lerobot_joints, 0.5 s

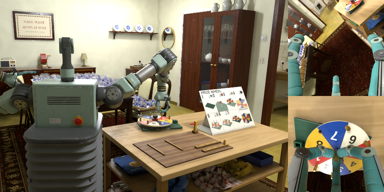R joints -27 129 -4 95 -71 66 80, 405 -530 115, 0 0 -100, 11 99 0, 6, tips 0 -11 131, 10 5 132, -9 6 132. L joints 33 59 11 106 -93 102 -165, 437 310 297, 39 -85 -35, -92 -33 -21, 142, tips 0 82 147, 71 -41 147, -71 -41 147. Torso joints 296. Base. Camera -1226 -270 572, 97 -9 -20, -8 -100 2
{"right_j1.pos": -27.1, "right_j2.pos": 128.9, "right_j3.pos": -4.4, "right_j4.pos": 95.3, "right_j5.pos": -71.2, "right_j6.pos": 66.4, "right_j7.pos": 80.1, "right_grip.pos": 4, "right_thumb_x.pos": 0.0, "right_thumb_y.pos": -11.3, "right_thumb_z.pos": 131.4, "right_index_x.pos": 10.4, "right_index_y.pos": 4.9, "right_index_z.pos": 132.0, "right_middle_x.pos": -8.8, "right_middle_y.pos": 5.8, "right_middle_z.pos": 131.7, "left_j1.pos": 32.9, "left_j2.pos": 59.3, "left_j3.pos": 11.3, "left_j4.pos": 105.8, "left_j5.pos": -93.4, "left_j6.pos": 101.9, "left_j7.pos": -165.3, "left_grip.pos": 100, "left_thumb_x.pos": 0.0, "left_thumb_y.pos": 82.0, "left_thumb_z.pos": 146.6, "left_index_x.pos": 71.1, "left_index_y.pos": -41.0, "left_index_z.pos": 146.5, "left_middle_x.pos": -71.1, "left_middle_y.pos": -41.0, "left_middle_z.pos": 146.5, "t1.pos": 296.4, "forward.pos": 0.0, "left.pos": 0.0, "turn_left.pos": 0.0}

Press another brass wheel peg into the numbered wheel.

{"right_j1.pos": -46.5, "right_j2.pos": 139.5, "right_j3.pos": 15.8, "right_j4.pos": 87.7, "right_j5.pos": -67.5, "right_j6.pos": 66.2, "right_j7.pos": 90.9, "right_grip.pos": 5, "right_thumb_x.pos": 0.0, "right_thumb_y.pos": 5.0, "right_thumb_z.pos": 118.9, "right_index_x.pos": -12.1, "right_index_y.pos": -6.1, "right_index_z.pos": 110.4, "right_middle_x.pos": 11.6, "right_middle_y.pos": -8.8, "right_middle_z.pos": 110.2, "left_j1.pos": 32.7, "left_j2.pos": 59.3, "left_j3.pos": 11.6, "left_j4.pos": 106.1, "left_j5.pos": -93.4, "left_j6.pos": 101.9, "left_j7.pos": -165.3, "left_grip.pos": 100, "left_thumb_x.pos": 0.0, "left_thumb_y.pos": 82.0, "left_thumb_z.pos": 146.6, "left_index_x.pos": 71.1, "left_index_y.pos": -41.0, "left_index_z.pos": 146.5, "left_middle_x.pos": -71.1, "left_middle_y.pos": -41.0, "left_middle_z.pos": 146.5, "t1.pos": 297.5, "forward.pos": -0.1, "left.pos": 0.0, "turn_left.pos": 0.0}
